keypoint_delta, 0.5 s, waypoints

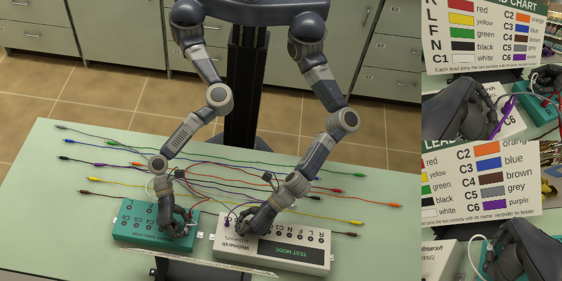R -68 1363 667, 65 68 -34, -43 -3 -90, 1, tips 19 35 107, 18 57 108, 6 45 63, -10 43 55, -22 42 51. L 95 1352 689, -71 68 17, 24 2 97, 1, tips 18 -35 106, 19 -57 108, 7 -45 63, -10 -43 56, -22 -42 51. Base. Camera 1427, 1 80 61, 100 -1 0

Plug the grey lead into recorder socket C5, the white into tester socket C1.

R499511500497500497501501505t502520486i504482488m500500500r500499500l500500500 L499504500500501496502501505t502480488i504517488m500500500r500500500l500500500 B500500500
